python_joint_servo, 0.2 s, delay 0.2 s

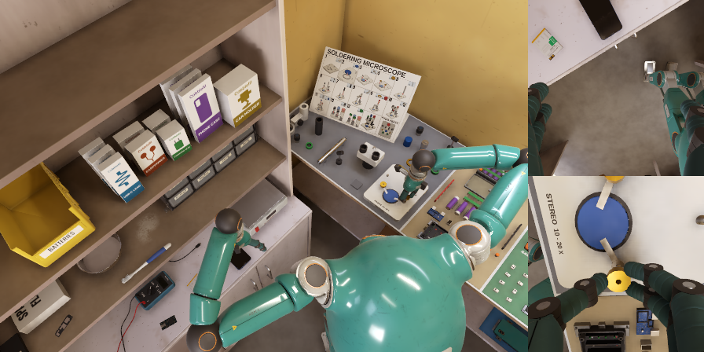R joints 101 84 -78 135 -85 79 -51, 364 -225 67, 0 1 -100, 55 -83 -1, 15, tips 0 -16 146, 12 16 147, -12 17 147. L joints 125 139 -80 138 -63 104 -62, 223 421 205, 0 0 -100, 0 -100 0, 126, tips 0 75 145, 12 -74 147, -12 -74 147. Torso joints 428. Base. Camera -253 332 1350, 55 -3 -84, -19 -98 -9
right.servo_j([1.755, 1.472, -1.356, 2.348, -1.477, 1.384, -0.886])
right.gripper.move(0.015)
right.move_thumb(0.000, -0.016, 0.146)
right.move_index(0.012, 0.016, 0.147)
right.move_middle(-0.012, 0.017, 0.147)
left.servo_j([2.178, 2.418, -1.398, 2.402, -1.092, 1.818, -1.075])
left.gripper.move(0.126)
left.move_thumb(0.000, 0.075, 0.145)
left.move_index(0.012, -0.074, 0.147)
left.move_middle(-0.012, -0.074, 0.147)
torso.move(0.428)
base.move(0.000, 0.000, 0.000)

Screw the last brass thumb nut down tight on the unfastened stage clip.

right.servo_j([1.749, 1.462, -1.359, 2.338, -1.486, 1.381, -0.885])
right.gripper.move(0.000)
right.move_thumb(0.000, -0.004, 0.141)
right.move_index(0.012, 0.007, 0.143)
right.move_middle(-0.012, 0.006, 0.144)
